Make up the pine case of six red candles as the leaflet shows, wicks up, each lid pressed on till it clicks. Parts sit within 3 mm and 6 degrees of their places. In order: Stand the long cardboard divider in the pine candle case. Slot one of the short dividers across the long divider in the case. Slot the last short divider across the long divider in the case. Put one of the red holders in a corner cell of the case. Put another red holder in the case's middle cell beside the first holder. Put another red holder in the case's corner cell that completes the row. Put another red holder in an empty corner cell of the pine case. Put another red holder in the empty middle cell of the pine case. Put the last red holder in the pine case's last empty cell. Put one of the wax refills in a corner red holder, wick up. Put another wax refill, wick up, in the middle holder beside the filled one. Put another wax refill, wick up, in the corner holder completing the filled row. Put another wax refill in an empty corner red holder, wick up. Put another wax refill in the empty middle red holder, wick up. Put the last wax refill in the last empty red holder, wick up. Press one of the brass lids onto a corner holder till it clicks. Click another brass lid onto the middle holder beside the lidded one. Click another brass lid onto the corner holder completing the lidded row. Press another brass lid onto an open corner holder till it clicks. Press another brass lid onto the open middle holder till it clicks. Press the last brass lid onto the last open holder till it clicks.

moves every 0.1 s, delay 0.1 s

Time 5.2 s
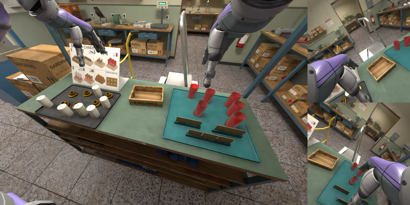C545 R534531311500600500532500595096t515488623i521606624m504606625r487607622e595505264 L444536346507600498471500404096t515512623i521394624m504394625r487393622e385526280

L508497506501503504500e507496511
L506498504501502504500e505496508
L504499503501501503500
hold
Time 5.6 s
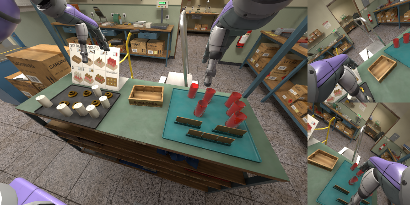C545 R534530311500600500532500595096t515488623i521606624m504606625r487607622e595505264 L447535348500600500468500405096t515512623i521394624m504394625r487393622e388524285

hold
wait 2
Li501500500r500505501
Lm501500500r500528499
Li502500500m502500500r501560478
